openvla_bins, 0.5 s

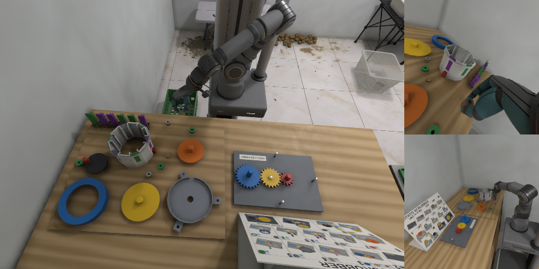R -84 -99 813, -1 68 73, -100 -1 -1, 5, tips 12 28 104, 13 54 105, 6 38 52. Base. Camera 1621, 0 -53 -85

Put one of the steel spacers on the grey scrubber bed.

209 162 93 128 106 95 0 128 128 128 128 128 128 128 128 128 128 128 128
